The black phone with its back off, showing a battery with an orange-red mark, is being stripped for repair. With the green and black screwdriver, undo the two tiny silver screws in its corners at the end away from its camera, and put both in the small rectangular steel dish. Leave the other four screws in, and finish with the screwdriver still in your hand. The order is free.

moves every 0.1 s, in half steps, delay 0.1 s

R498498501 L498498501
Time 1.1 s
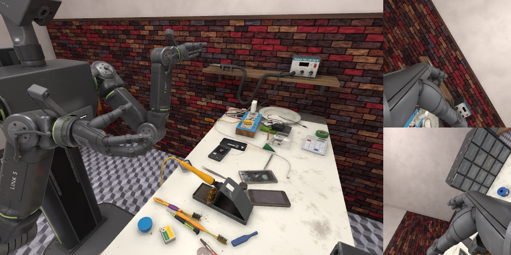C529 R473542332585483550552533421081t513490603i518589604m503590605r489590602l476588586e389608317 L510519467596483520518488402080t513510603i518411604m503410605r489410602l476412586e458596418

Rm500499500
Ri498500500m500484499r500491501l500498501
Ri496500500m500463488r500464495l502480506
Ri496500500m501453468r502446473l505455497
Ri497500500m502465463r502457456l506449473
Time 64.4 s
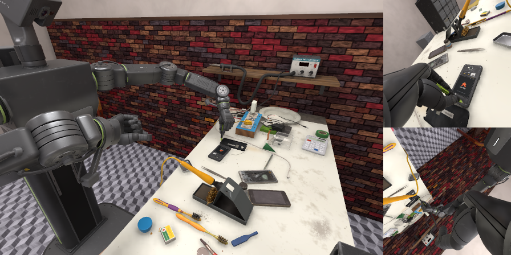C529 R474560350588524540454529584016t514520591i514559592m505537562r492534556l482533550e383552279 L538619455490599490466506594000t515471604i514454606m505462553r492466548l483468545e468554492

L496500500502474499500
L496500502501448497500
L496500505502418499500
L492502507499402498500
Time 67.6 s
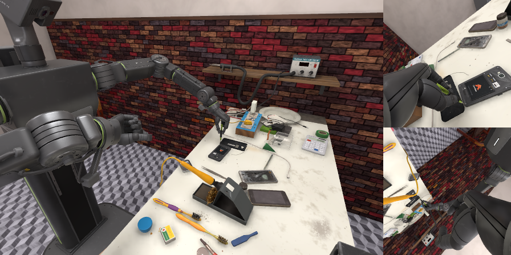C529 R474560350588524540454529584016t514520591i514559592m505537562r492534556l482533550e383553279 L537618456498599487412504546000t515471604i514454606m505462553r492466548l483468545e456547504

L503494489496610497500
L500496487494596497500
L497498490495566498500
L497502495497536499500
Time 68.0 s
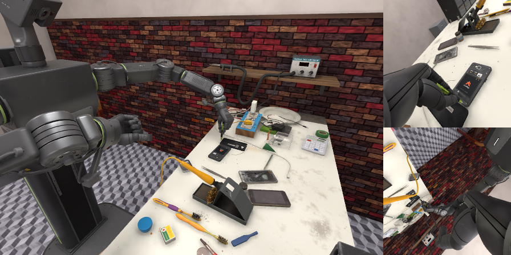C529 R474560350588524540454529584016t514520591i514559592m505537562r492534556l482533550e383553279 L538618455491599490452505587000t515471604i514454606m505462553r492466548l483468545e464552496

L497504499
L497506499
L498504501
L497502499
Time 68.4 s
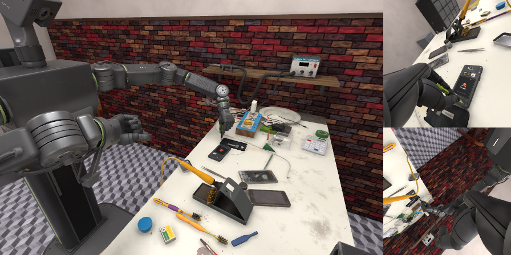C529 R474560350588524540454529584016t514520591i514559592m505537562r492534556l482533550e383553279 L538619455490599490466506594000t515471604i514454606m505462553r492466548l483468545e467554492

hold
hold
hold
hold
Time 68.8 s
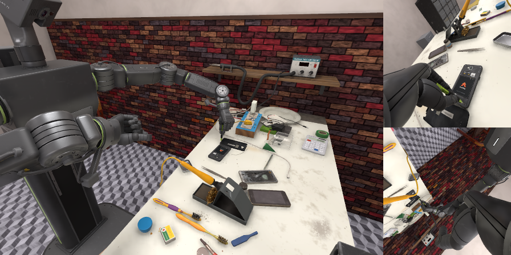C529 R474560350588524540454529584016t514520591i514559592m505537562r492534556l482533550e383553279 L538619455490599490466506594000t515471604i514454606m505462553r492466548l483468545e467554492

L498500501500474500500
L497500504500448500500
L497500506500416500500
L493502508500398500500
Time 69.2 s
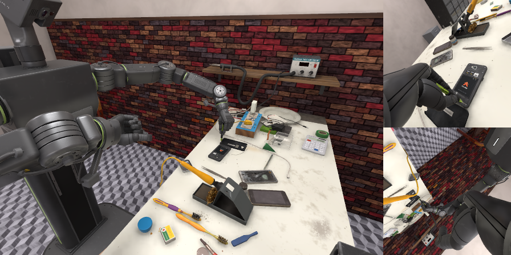C529 R474560350588524540454529584016t514520591i514559592m505537562r492534556l482533550e383553279 L538619455491599489451505587000t515471604i514454606m505462553r492466548l483468545e465553495

L493500504499394498500e451474552
L491500500498400496500
L491500496496408497500
L491502496496408497500
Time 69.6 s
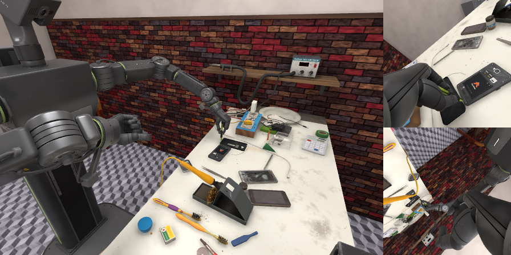C529 R474560350588524540454529584016t514520591i514559592m505537562r492534556l482533550e383552279 L537619456498599487412504547000t515471604i514454606m505462553r492466548l483468545e457550504

L492502498496404497500
L495500498498394496500
L497500499500384496500
L496500497500374496500e555502450
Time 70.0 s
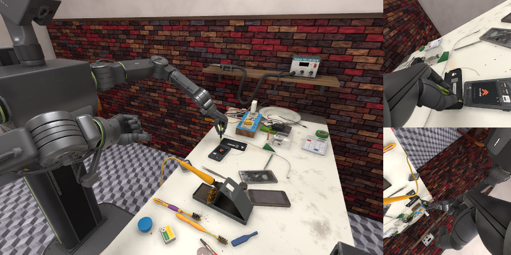C529 R474560350588524540454529584016t514520591i514559592m505537562r492534556l482533550e383552279 L536619456505599487400504494000t515471604i514454606m505462553r492466548l483468545e455549505

L495500498500366496500
L494500497501368497500
Re500502500 L492502493502382499500e577480406
Re500502500 L492502493503400501500e574450397
